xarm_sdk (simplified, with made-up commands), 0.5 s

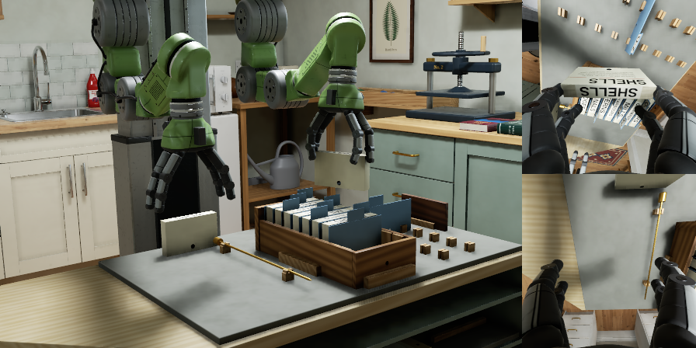R 514 -269 168, 0 0 -100, 0 100 0, 126, tips 18 -74 147, 18 74 146, -18 74 146, -18 -74 146. L 512 88 208, 4 -13 -99, 95 32 0, 121, tips 18 68 146, 18 -69 146, -18 -50 150, -18 50 150. Base. Camera 1612 -866 446, -81 56 -19, 57 82 -3
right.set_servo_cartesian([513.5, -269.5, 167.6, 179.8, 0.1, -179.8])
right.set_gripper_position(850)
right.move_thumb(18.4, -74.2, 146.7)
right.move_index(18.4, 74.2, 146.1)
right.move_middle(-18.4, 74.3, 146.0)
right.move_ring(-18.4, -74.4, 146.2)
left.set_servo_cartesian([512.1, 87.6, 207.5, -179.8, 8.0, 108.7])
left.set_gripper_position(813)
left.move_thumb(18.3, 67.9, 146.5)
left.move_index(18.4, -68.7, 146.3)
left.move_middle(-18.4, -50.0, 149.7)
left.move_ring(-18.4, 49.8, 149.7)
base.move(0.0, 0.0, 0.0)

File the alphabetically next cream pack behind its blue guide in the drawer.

right.set_servo_cartesian([514.4, -270.0, 167.0, 179.7, 0.0, -179.8])
right.move_thumb(18.4, -73.5, 146.4)
right.move_index(18.4, 74.1, 146.2)
right.move_middle(-18.4, 74.2, 146.1)
right.move_ring(-18.4, -74.3, 146.3)
left.set_servo_cartesian([643.5, 27.9, 217.8, -180.2, 8.0, 155.5])
left.set_gripper_position(713)
left.move_thumb(18.3, 56.4, 148.8)
left.move_index(18.4, -50.1, 149.6)
left.move_middle(-18.4, -49.6, 149.7)
left.move_ring(-18.4, 49.5, 149.7)
